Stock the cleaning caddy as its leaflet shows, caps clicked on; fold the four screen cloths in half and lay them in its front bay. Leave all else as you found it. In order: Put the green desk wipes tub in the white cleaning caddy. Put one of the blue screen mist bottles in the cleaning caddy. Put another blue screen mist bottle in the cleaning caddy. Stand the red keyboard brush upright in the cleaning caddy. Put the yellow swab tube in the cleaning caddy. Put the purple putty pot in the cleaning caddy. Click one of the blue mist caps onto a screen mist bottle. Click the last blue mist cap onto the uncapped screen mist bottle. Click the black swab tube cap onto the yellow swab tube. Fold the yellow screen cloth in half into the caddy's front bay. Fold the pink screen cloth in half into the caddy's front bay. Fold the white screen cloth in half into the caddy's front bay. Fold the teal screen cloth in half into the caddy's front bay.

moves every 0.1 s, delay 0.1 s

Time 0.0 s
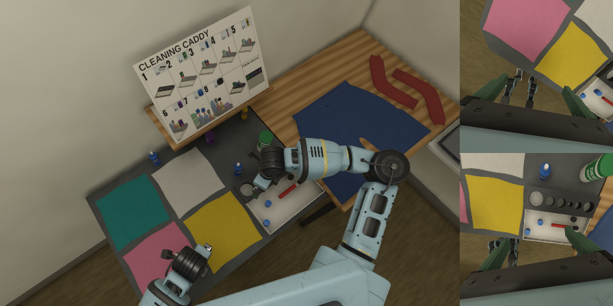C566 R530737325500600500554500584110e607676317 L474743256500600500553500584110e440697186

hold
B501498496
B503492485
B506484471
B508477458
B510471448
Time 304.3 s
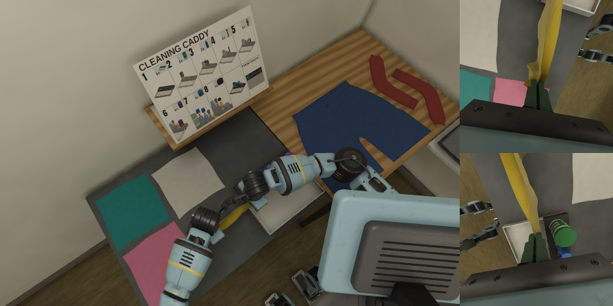C566 R521757314500600500440500580002e597705332 L485757287501600500560500420002e463701212

R520501515 L520501514
R520500515 L520500514
R521500514 L520501514
R521500514 L520500515
R520501514 L520500515
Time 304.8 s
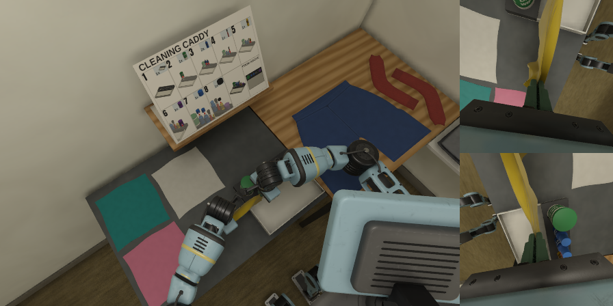C566 R532757322500600500440500580002e608706338 L496757295501600500560500420002e467701223

R520501515 L521500515
R520500515 L521500514e511497519
R520500514 L520500514
R520500514 L519500515
R520501515e522498506 L519501515
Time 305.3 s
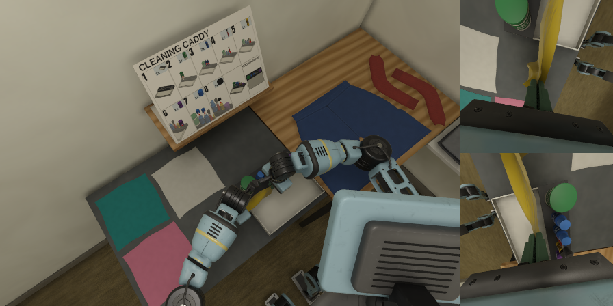C566 R543757330500600500440500580002e619706342 L507757303501600500560500420002e473701233

R520501515e523497506 L520501515
R520502515 L520502515
R519503515 L519503515
R519502516 L519502516
R519503516 L519503516
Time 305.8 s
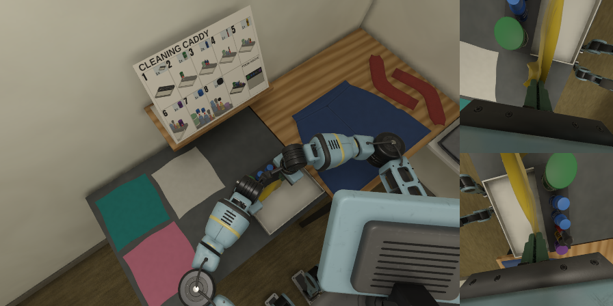C566 R553758338500600500440500580002e630706345 L518758311501600500560500420002e480702243

R519503516 L519503516
R519503516 L519503516e518498517
R518503516 L518503516
R518503516 L518503516
R518504516 L519504516
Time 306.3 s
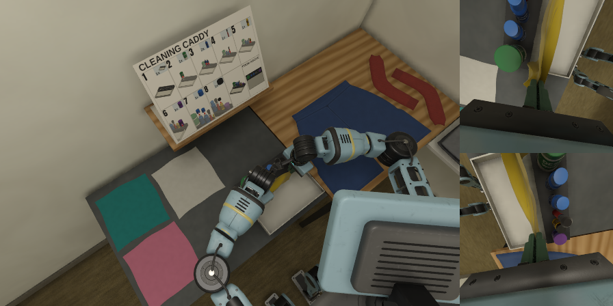C566 R563759347500600500440500580002e641707345 L527760320501600500560500420002e490702251

R518506515 L518506516
R516510514 L516510514
R510514509 L511514509
R505516504e506504499 L505516504
R501514501e501502500 L501514501
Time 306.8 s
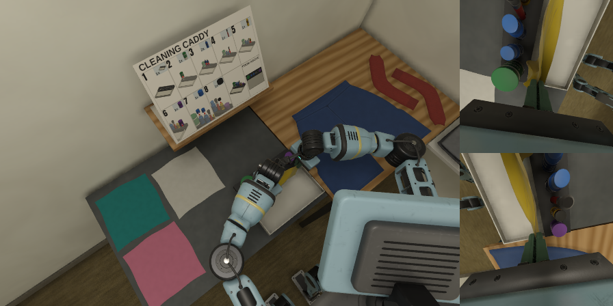C566 R570765353500600500440500580002e647709345 L535766326501600501560500420002e498706257

R500510500 L499510500
R500505500 L500506500
hold
hold
hold
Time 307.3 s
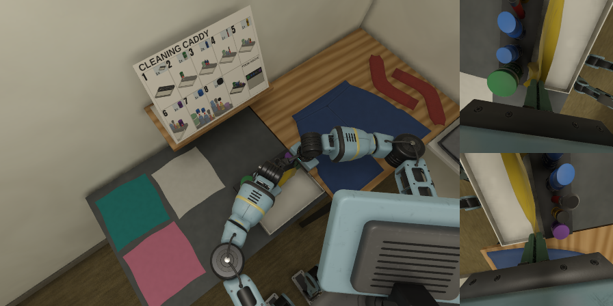C566 R570768353500600500440500580002e647710345 L535768326501600501560500420002e498708257

hold
hold
R501503501 L500502500
R502505502 L501505501499500501500
R504508503 L503508502
R505510503 L504509502
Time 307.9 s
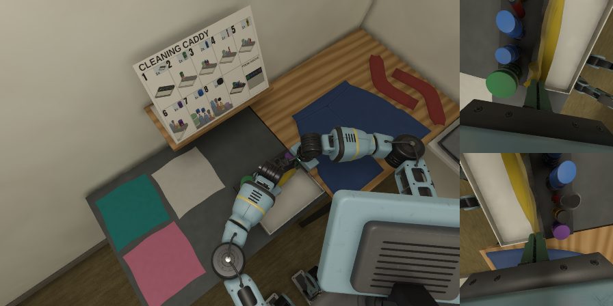C566 R571770354500600500440500580002e648710345 L535770326500600500560500420002e500709258

R505511501500500501500 L504510500501500501500
R505510499501500502500 L504511498
R505510497502500502500 L504511497502500502500
R505510496504500503500 L504510496503500503500e497499498
R505510495504500503500 L504509494504500503500
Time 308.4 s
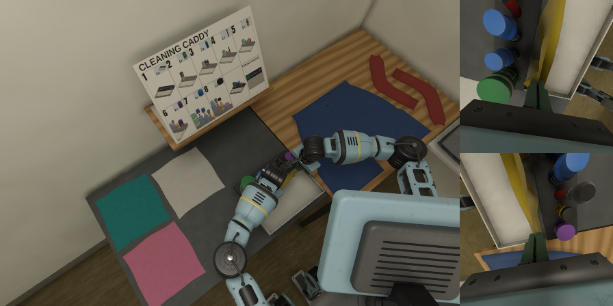C566 R574776353497600503440495580002e652713344 L537776325497600503560504420002e500711258

R505509494504500503500 L504508494504500503500
R504508494504500503500 L504509493504500504500
R504508493505500504500 L504508494505500504500
R505508493505500504500 L504508494505500504500
R505507493505500504500 L505507493505500504500
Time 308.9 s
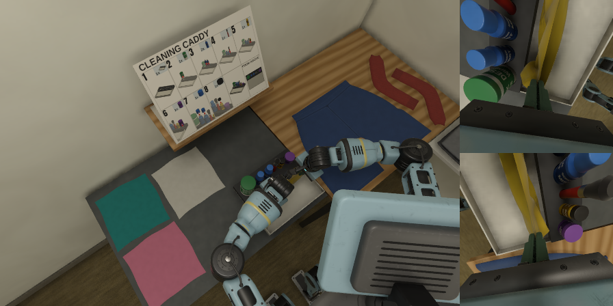C566 R576780350491599512441485579002e658715343 L540780322491599512559515421002e497711256

R505507494505500504500 L505507493505500504500
R505508494505500504500 L505507494505500504500
R505508493505500504500 L504508494505500504500
R505507493505500504500 L504508493505500504500
R505507493505500504500 L504507493506500504500
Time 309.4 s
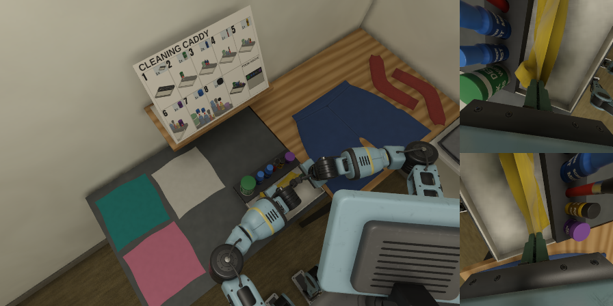C566 R579784346483596521442473577002e664717341 L542784319483596521558527423002e497712255

R505507494505500504500 L505507493506500504500
R505508494505500504500 L505507494505500504500
R505507494506500504500 L505507494505500504500
R505507493506500504500 L504508493505500504500
R504507493505500504500 L504507493505500504500
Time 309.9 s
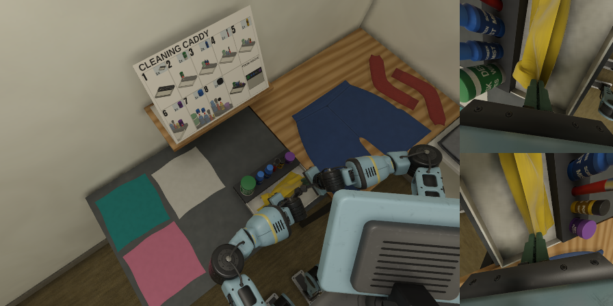C566 R582788343476592531445461574002e669720339 L545788315477592530555538426002e497714255

R505507493505500504500e507501497 L505507493506499505500
R505506494506500504500e507502497 L505507494506500505500
R505506494506500504500 L505507493505500504500
R505507493505500504500 L504507493505500504500e506502503
R505506492504500504500 L505506493505500504500
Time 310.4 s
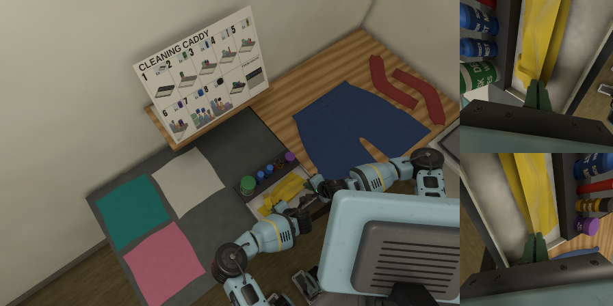C566 R584791339470587540448450569002e673722337 L548792312470587539552550431002e500716257

R506506492504500504500 L505506493505500504500
R506506493505500503500 L506506493504500503500
R505506493505500503500 L505506493504500503500
R504506494504500503500 L505505493504500503500
R504505494503500503500 L504505494504500503500
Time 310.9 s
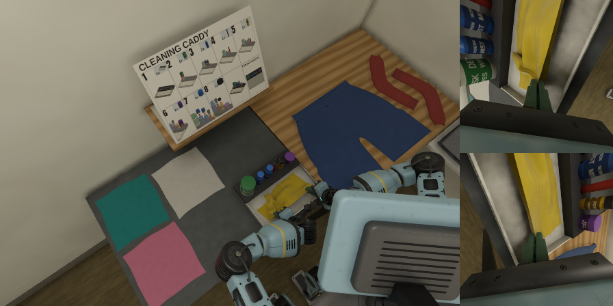C566 R587795336465581546451442565002e676726335 L550795308465581546549558435002e503719258

R503503496503500502500 L503503496503500502500
R502502497502500502500 L502503497502500502500
R501501498
hold
hold
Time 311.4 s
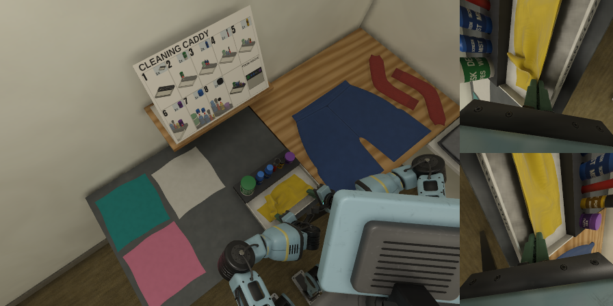C566 R588796334462579549453439563002e677727334 L552796306463579549547562437002e505720258

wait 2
R500499500500500500518 L500499500500500500518
L500498500
R500499500
R500499500 L500499500
R501497499 L502496498499500499500
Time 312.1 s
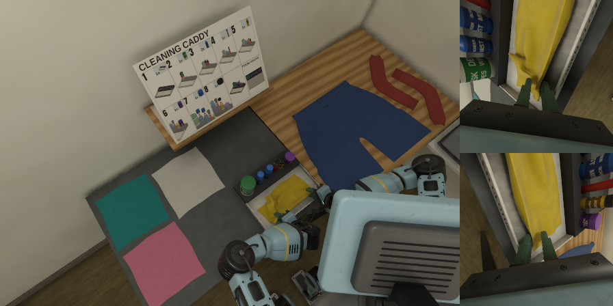C566 R588795334462579549453439563020e677727334 L552795306463579549547562437020e504720258

R502496498500500499500 L504491495
R503494497 L505486493498500498500
R503492496499501499500 L506483493497500496500
R504491495499501499500 L504482495493500494500
R503491495499500498500 L502482497489499492500e490486497
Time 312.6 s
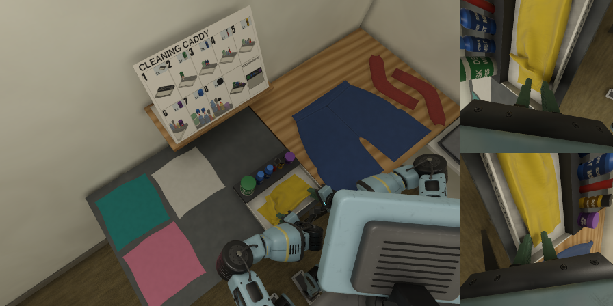C566 R589792332464580548452440564020e678725334 L554789304466583545550556434020e502717257

R503491497497500497500 L501484499489498491500
R502491498496500497500 L499486501491497490503
R501492499495500496500 L498490502493493490500
R501492499494500496500 L497493503496489491500
R501491499494500495500 L497495502497488491500
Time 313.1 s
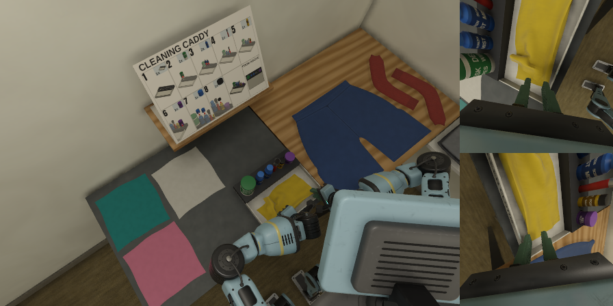C566 R591788331469585543449447568020e678722335 L554781304479593529563535431023e496714255

R501491499494500495500 L497495503497488491500
R500492500494500495500 L497494504497488491500
R500493502494500496500 L496495503497488491504
R500494503494500496500 L496495503497487491500
R499494503494500495503 L497495504497487491505
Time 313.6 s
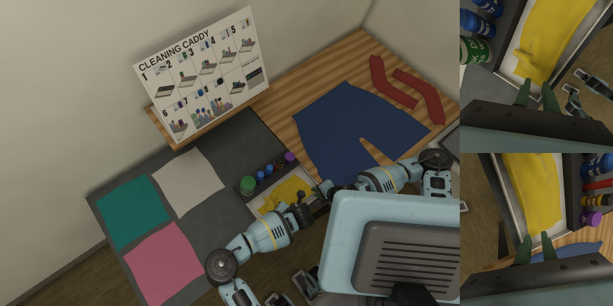C566 R591783331476591533445459573020e677718336 L552779305490597520582520447027e493716252

R499495503494500495500 L497494504497488491500
R499495504494500495500 L497495504498488491500
R500496505494500495500 L498496505498488491500e494502495
R500496505494500495500 L497497506498487492503
R500496505494500496500e494494503 L496498507499486495500
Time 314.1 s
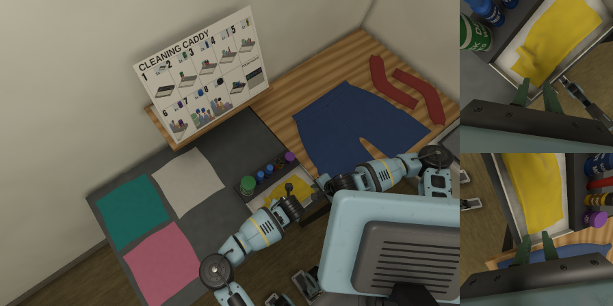C566 R591781333484596522442473577023e674716338 L550776308502599514594503467031e490718249

R499495504494500496503e493493504 L496499509500485498500
R499495504494500495500 L496500510501485500500
R499495505494500495500 L496502510501485501500
R499495505494500496500 L496502510500485501500
R499496505494500496503 L496502510500484500504
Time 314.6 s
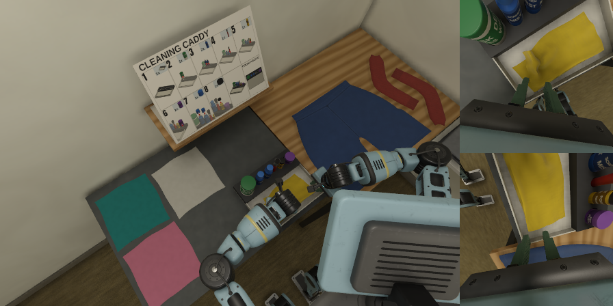C566 R590778336493599511440487579026e670713340 L548776312501599515600500494031e492719251

R500496505494500495500 L496502510501484500500
R500496505494500495500 L496503510501484500500
R499495506496500497500 L496502510501485500500
R498495508498500498505 L496502511501485500500
R498496509499500499500 L496502511501485501500e508498505
